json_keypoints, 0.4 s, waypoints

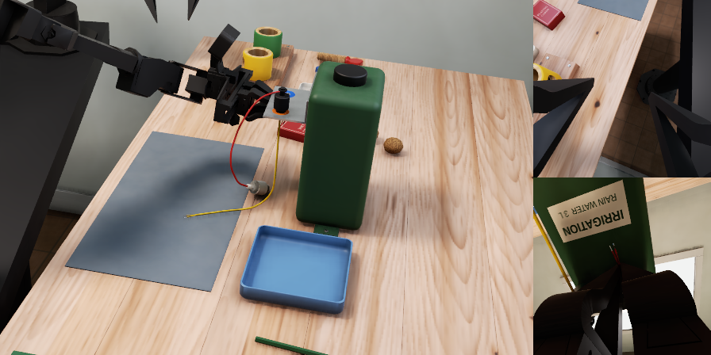R 581 -179 154, 96 -25 -9, 25 97 -1, 0. L 362 255 141, 11 -59 -80, -98 6 -17, 66. Camera 474 -1377 743, 6 85 -52, 100 -2 8
{"right": {"points": [465.4, -149.5, 165.4, 578.7, -189.0, 154.1, 583.6, -169.6, 154.0]}, "left": {"points": [349.4, 325.5, 237.3, 320.0, 257.5, 133.6, 404.6, 252.6, 148.5]}}

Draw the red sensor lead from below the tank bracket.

{"right": {"points": [455.7, -124.6, 160.7, 566.9, -165.2, 138.7, 572.1, -145.9, 138.4]}, "left": {"points": [349.1, 325.4, 237.4, 320.0, 257.5, 133.5, 404.5, 252.7, 148.5]}}
